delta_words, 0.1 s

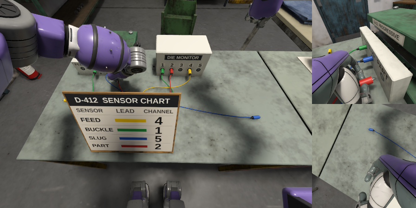R 316 167 447, 31 51 80, 13 81 -57, 16, tips 17 25 106, 17 68 108, 6 43 74, -10 40 66. L -175 449 429, -1 91 40, 100 0 3, 3, tips 19 -34 106, 19 -58 108, 7 -45 62, -10 -43 55. Base. Head 0 59. Camera 488, 0 86 51, 100 0 0

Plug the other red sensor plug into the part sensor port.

R right 0 open 1t500500500i500500500m500500500r500500500 L away 6 tipnear 1 cw 2 close 3t501491496i501509495m500500500r500500500 B500500500
